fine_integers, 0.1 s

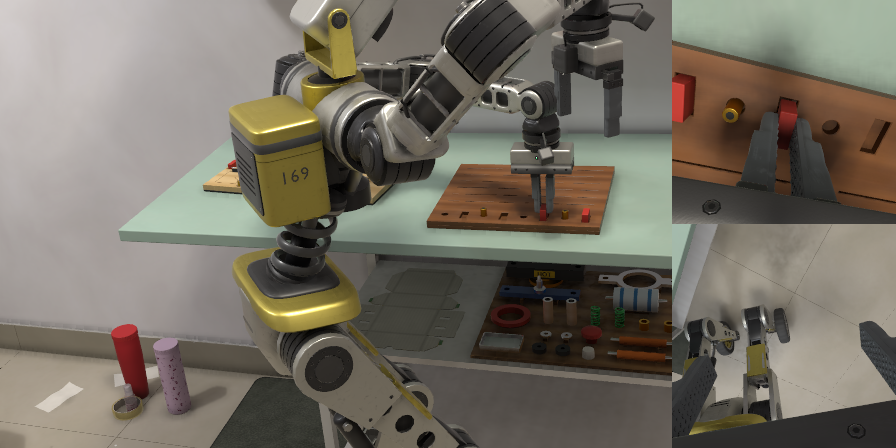R 330 -280 327, 0 0 -100, 0 -100 0, 110. L 442 34 41, 0 0 -100, -77 64 0, 11. Base. Camera -445 -1434 811, 28 87 -41, 93 -35 -12
32999,-27964,32663,-31409,-4,0,11000,44222,3409,4082,13324,-28432,29,1092,0,0,0

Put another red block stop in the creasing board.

32992,-27963,32664,-31409,-3,0,11000,44225,3510,5482,13328,-28436,36,0,0,0,0
